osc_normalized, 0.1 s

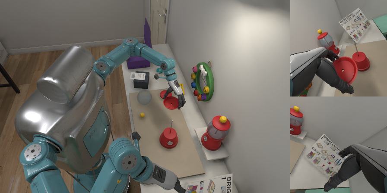R 499 -210 414, 0 0 -100, 100 0 0, 96, tips 15 -12 123, 21 106 124, 4 106 125. L 455 316 212, -9 -25 -96, -90 44 -3, 92, tips 17 11 123, 23 -99 124, 4 -93 125. Base. Camera 499 -402 1051, -19 64 -75, 96 29 0

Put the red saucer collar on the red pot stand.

[0.000, 0.000, 0.000, 0.000, 0.000, 0.000, -1.00, 0.000, 0.000, 0.000, 0.000, 0.000, 0.000, 0.000, 0.000, 0.000, 0.024, -0.105, 0.096, -0.011, 0.000, 0.002, -0.59, 0.000, 0.000, 0.000, 0.000, 0.000, 0.000, 0.000, 0.000, 0.000, 0.000, 0.000, 0.000]
